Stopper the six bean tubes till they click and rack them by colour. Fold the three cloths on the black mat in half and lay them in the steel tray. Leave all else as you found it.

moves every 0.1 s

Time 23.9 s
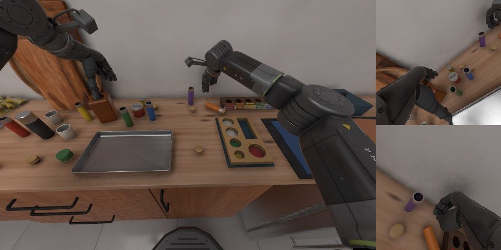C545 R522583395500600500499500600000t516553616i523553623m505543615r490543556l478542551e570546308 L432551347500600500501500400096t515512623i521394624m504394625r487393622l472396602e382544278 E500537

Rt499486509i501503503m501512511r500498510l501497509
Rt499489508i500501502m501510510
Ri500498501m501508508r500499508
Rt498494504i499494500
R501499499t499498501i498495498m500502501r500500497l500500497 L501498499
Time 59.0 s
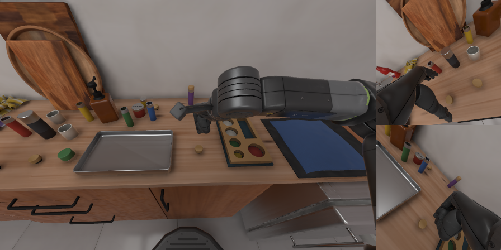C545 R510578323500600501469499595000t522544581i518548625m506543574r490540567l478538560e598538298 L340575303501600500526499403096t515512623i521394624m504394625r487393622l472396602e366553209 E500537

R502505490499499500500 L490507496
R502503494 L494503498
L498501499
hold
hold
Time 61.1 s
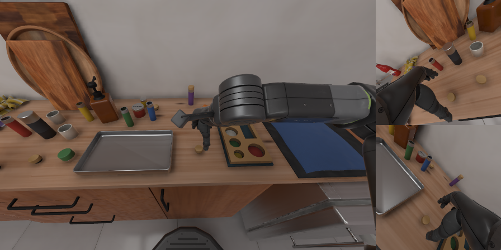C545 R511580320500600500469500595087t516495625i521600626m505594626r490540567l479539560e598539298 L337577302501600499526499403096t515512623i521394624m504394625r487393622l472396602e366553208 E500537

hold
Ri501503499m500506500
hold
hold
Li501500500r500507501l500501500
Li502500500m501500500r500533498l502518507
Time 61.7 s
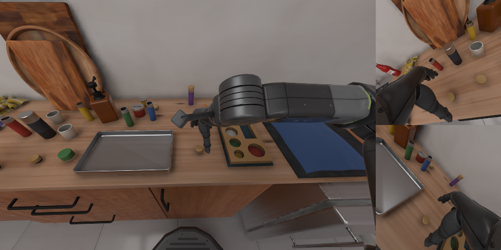C545 R511580320500600500469500595096t515488623i523604625m506607625r490540567l479539560e598539298 L337577302501600499526499403096t515512623i521394624m504394625r488395622l472396602e366553208 E500537

Lm502500500r501561474l505549500
Li502500500r502553453l507561474
Lr499527452l504541454
Lr501506475l501513463
Lr501501494l500500481
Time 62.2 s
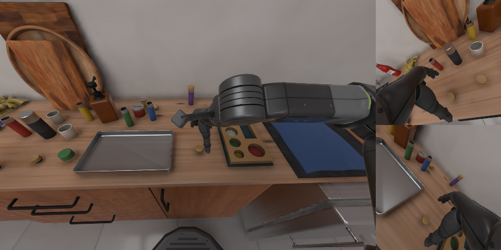C545 R511580320500600500469500595096t515488623i523604625m506607625r490540567l479539560e598539298 L337577302501600499526499403096t515512623i524395624m506394625r489460571l478462566e366553208 E500537

Lr501500498
Lr501500498l501500498
Ll501500499
Lr500500498
hold
Lr500500498
hold
hold
hold
Lr500499500
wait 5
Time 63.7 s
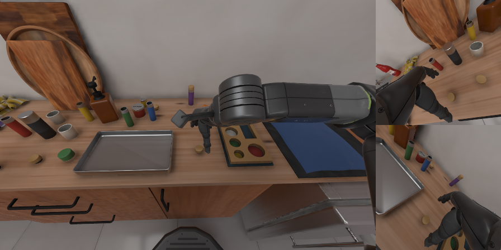C545 R511580320500600500469500595096t515488623i523604625m506607625r490540567l479539560e598539298 L337577302501600499526499403096t515512623i524395624m506394625r490460567l479461560e366553208 E500537

R501501500t500510501i500495500m500494500
R501503500t500515501i500489500m500488500
R501506500t500514501i500490500m500488500
R501508499t500512500i501494499m500488500
R500509499t500513500i501493499m500488500
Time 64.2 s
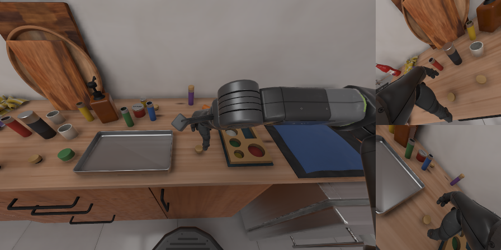C545 R511583320500600500469500595069t515507624i524591626m506590625r490540567l479539560e598540298 L337577302501600499526499403096t515512623i524395624m506394625r490460567l479461560e366553208 E500537

R500510500t500512500i500490500m500488500
R500510500t500505500i500489500m500488500
R501511500t500503500i500494500m500495500
R501511499t500502500i500495500m500496500
R502511499t500501500i500499500r500500499
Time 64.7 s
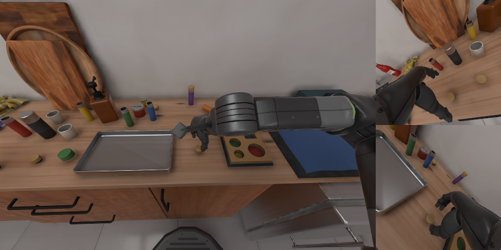C545 R510588320500600500469500595047t515516625i524578626m506578625r490540567l479539560e598543299 L337577302501600499526499403096t515512623i524395624m506394625r490460567l479461560e366553208 E500537

R501510500t500506499i500496499m500495499r500501498l500500498
R501510500t500501500i500499500m500499500r499500500l500499500
R501510500t500506499i500496499m500497499r500500499l500500499
R501511499t500498500i500499500m500501500r500500501l500500501
R501511500
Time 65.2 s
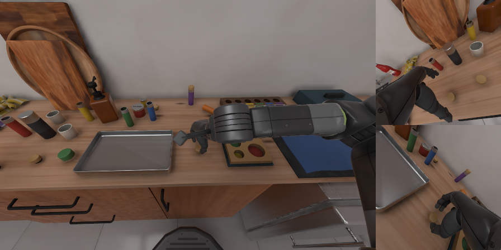C545 R510594320500600500469500595040t515520624i524575625m506575625r490540566l478539559e598546299 L337577302501600499526499403096t515512623i524395624m506394625r490460567l479461560e366553208 E500537

R501510500i500501501
R501508500
R501507499
R501505499
R501504500
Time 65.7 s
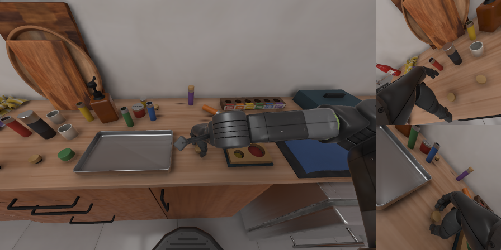C545 R510598320500600500469500595043t515518624i524576626m506576625r490540566l478539560e598549299 L337577302501600499526499403096t515512623i524395624m506394625r490460567l479461560e366553208 E500537

hold
R501500500
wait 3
Rt500505500i500494499m500496500
hold
Ri500495500m500496500
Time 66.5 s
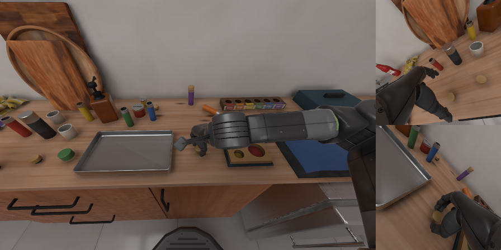C545 R510598320500600500469500595035t515522624i524571625m506572625r490540566l478539560e598549299 L337577302501600499526499403096t515512623i524395624m506394625r490460567l479461560e366553208 E500537

Rt500504500i500496500m500496500
Ri500496500m500496500
Rt500503500i500496500m500496500
Rt500503500i500496500m500496500
Rt500504500i500496500m500496500
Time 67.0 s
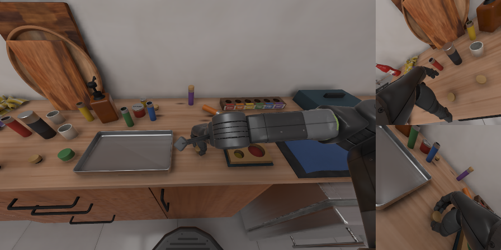C545 R510598320500600500469500595025t515525624i524565625m506566625r490540566l478539560e598549299 L337577302501600499526499403096t515512623i524395624m506394625r490460567l479461560e366553208 E500537

Rt500501500i500495500m500496500
Rt500502500i500499500m500499500
Rt500508498i499498499m500498499r500500498l501500498
Rt501514496i499496498m500496498r500500497
Rt501515496i499494498m500495498r500500497l501500497
Ri499492498m500493498r500500497
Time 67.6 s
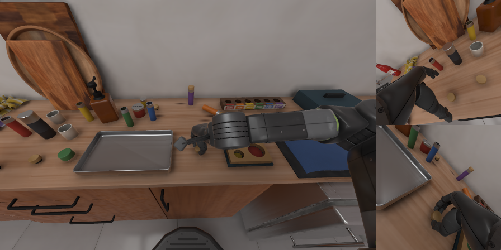C545 R510598320500600500469500595022t515528624i524564625m506566625r490540564l479539557e598549299 L337577302501600499526499403096t515512623i524395624m506394625r490460567l479461560e366553208 E500537

Rm500493497r500500497l501500497
Rr500500497
Rr500500497l500500498
R501498500r500500497l500500498
R501494500
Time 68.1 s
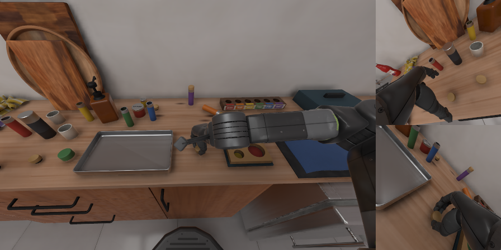C545 R510598320500600500469500595022t515527624i524564625m506565625r490540559l479539554e598549299 L337577302501600499526499403096t515512623i524395624m506394625r490460567l479461560e366553208 E500537

R500488500r500501498l500501498
R500481501
R499476502
R497474504r499501499l500501499
R494473506
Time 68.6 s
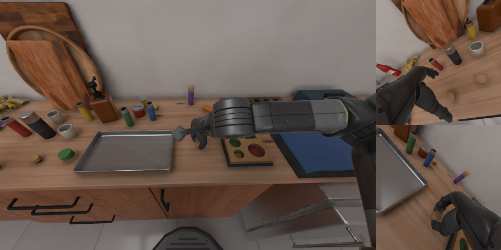C545 R509589321500600500469500595022t515527624i524564625m506565625r490541557l479541552e597544299 L337577302501600499526499403096t515512623i524395624m506394625r490460567l479461560e366553208 E500537

R491475510
R486475514r500502499l500501500
R481478517500499500500
R477479520e477484508
R474480523e472486509
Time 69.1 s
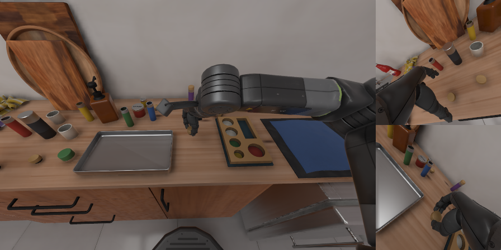C545 R502578328500600500468501595022t515527624i524564625m506565625r490543556l478542551e589538302 L337577301500600499526499403096t515512623i524395624m506394625r490460567l479461560e366553208 E500537

R472481525501499500500
R470483526
R470486527500499501500
R470488527500499501500
R470489526
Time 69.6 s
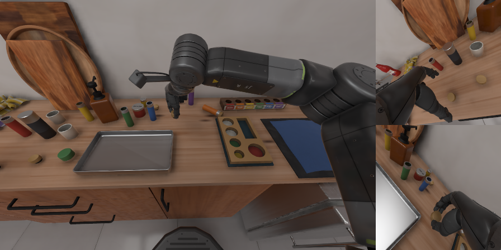C545 R487571341500600499466501594022t515527624i524564625m506565625r490543556l478542551e574534306 L338577301500600499526499403096t515512623i524395624m506394625r490460567l479461560e366553208 E500537

R472491524501499500500
R474493523501498500500
R474495523
R474495523
R474495523501499501500
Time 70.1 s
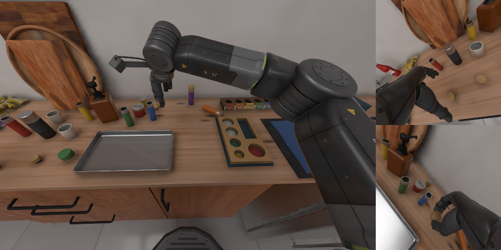C545 R473568352501600499464501593022t515527624i524564625m506565625r490543556l478542551e557533308 L338577301500600499526499403096t515512623i524395624m506394625r490460567l479461560e366553208 E500537

R475496523e463496498
R477497521501499501500e465494496
R479497518501499500500e467495494
R483497515e469499495
R486497512500499501500e473502496
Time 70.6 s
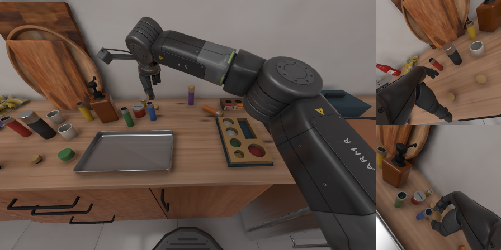C545 R462567363501600500463500593022t515527624i524564625m506565625r490543556l478542551e542532306 L338577302500600499526499403096t515512623i524395624m506394625r490460567l479461560e366553208 E500537

R490498509
R493499506
R497498503
R500498500501500500500
R501499499
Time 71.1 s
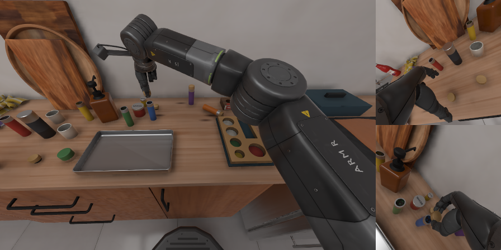C545 R458566365500600500462500593022t515527624i524564625m506565625r490543556l478542551e536532304 L338576301501600499526499403096t515512623i524395624m506394625r490460567l479461560e366553208 E500537

hold
hold
R501500499
R501501499
R501503499
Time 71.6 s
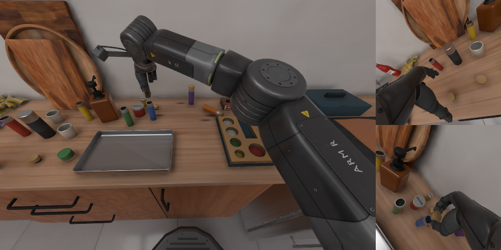C545 R458567366500600500462500593022t515527624i524564625m506565625r490543556l478542551e536532304 L338576301501600499526499403096t515512623i524395624m506394625r490460567l479461560e366553208 E500537

R501505499
R501506499
R502506499
R502505498
R501505498
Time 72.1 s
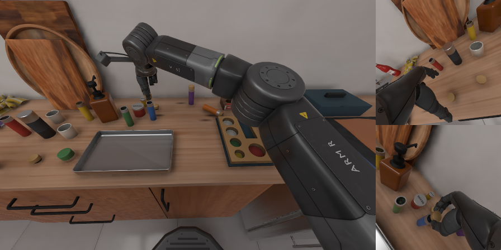C545 R458570365500600500462500593022t515527624i524564625m506565625r490543556l478542551e537534305 L338576301501600499526499403096t515512623i524395624m506394625r490460567l479461560e366553208 E500537

R501506499
R501506499
R501506499
R501506499
R501506499
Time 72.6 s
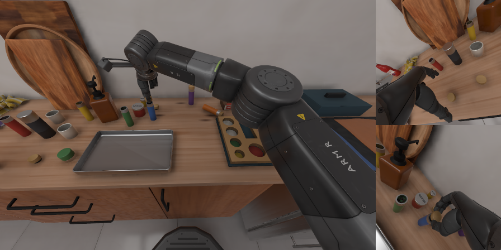C545 R458573365500600500462500593022t515527624i524564625m506565625r490543556l478542551e537535305 L338576301501600499526499403096t515512623i524395624m506394625r490460567l479461560e366553208 E500537

R501506499
R502505499
R502504499
R502502499
R501501499t502513497
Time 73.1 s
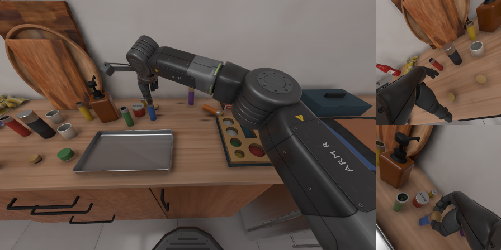C545 R458576365500600500462500593022t515527624i524564625m506565625r490543556l478542551e538537306 L338576301501600499526499403096t515512623i524395624m506394625r490460567l479461560e366553208 E500537

hold
hold
hold
R501499499t501507499i499496499m500497499
R501498499t499500500i500499500m500500501
Rt500499500i500501500m500501500
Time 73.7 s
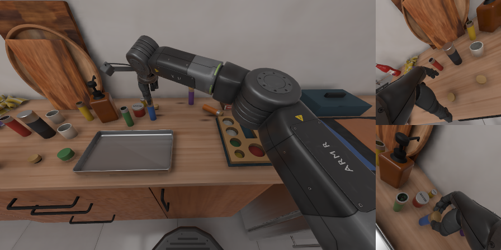C545 R458576365500600500462500593024t516526624i524564625m506565625r490543556l478542551e538537306 L338576301501600499526499403096t515512623i524395624m506394625r490460567l479461560e366553208 E500537

R501498499t500499500i500502500m500502500
Rt500499500i500503500m500502500
R501497499t500498500i500503500m500503500
R501494499t500494500i500507500m500506500r500499504l501498502
R501491499t500496500l500499503
